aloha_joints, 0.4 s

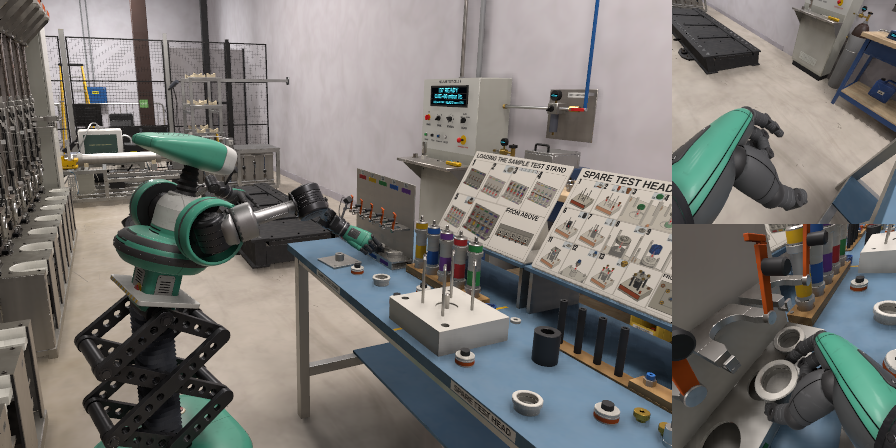R joints 124 19 -125 77 -125 81 -6, 750 -190 843, 74 -1 -67, -1 -100 0, 31, tips 15 14 124, 15 76 125, 6 45 63, -10 43 56, -22 42 51. L joints 8 63 27 127 49 -68 90, 564 376 920, 57 -47 -68, -63 -77 1, 52, tips 15 -1 124, 15 -92 125, 6 -44 74, -10 -40 66, -21 -39 60. Torso joints 118. Base. Camera -507 -1544 1407, 60 76 -25, 79 -62 0
[0.135, 1.099, 0.477, 2.211, 0.851, -1.181, 1.579, 0.54, 0.015, -0.001, 0.124, 0.015, -0.092, 0.125, 0.006, -0.044, 0.074, -0.010, -0.040, 0.066, -0.021, -0.039, 0.060, 2.172, 0.330, -2.190, 1.349, -2.178, 1.407, -0.103, 0.33, 0.015, 0.014, 0.124, 0.015, 0.076, 0.125, 0.006, 0.045, 0.063, -0.010, 0.043, 0.056, -0.022, 0.042, 0.051, 0.118, 0.000, 0.000, 0.000]

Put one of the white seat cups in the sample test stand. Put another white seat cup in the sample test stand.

[0.135, 1.100, 0.477, 2.210, 0.852, -1.181, 1.578, 0.54, 0.015, -0.001, 0.124, 0.015, -0.092, 0.125, 0.006, -0.044, 0.074, -0.010, -0.040, 0.066, -0.021, -0.039, 0.060, 2.173, 0.325, -2.180, 1.338, -2.161, 1.421, -0.105, 0.44, 0.014, 0.005, 0.124, 0.016, 0.086, 0.125, 0.006, 0.044, 0.067, -0.010, 0.042, 0.060, -0.022, 0.040, 0.053, 0.118, 0.000, 0.000, 0.000]
